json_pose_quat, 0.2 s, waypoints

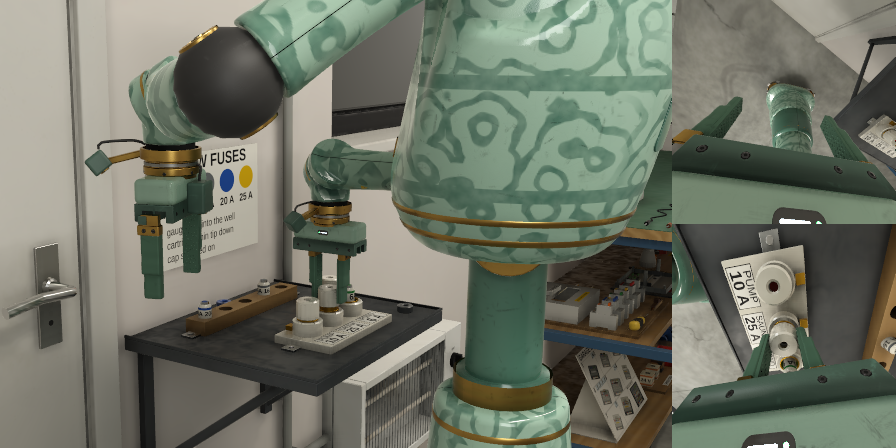R 286 -278 963, 0 0 -100, 96 -27 0, 35. L 386 144 1096, 0 0 -100, 0 -100 0, 110. Base. Camera -5 1125 1369, 19 -96 -20, -98 -20 1
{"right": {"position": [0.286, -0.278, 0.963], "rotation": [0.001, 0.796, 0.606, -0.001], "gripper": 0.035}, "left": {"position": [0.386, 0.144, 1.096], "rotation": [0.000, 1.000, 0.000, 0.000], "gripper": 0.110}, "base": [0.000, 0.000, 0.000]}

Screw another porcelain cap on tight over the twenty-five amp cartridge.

{"right": {"position": [0.283, -0.279, 0.959], "rotation": [0.005, 0.843, 0.538, -0.003], "gripper": 0.050}, "left": {"position": [0.386, 0.143, 1.096]}}
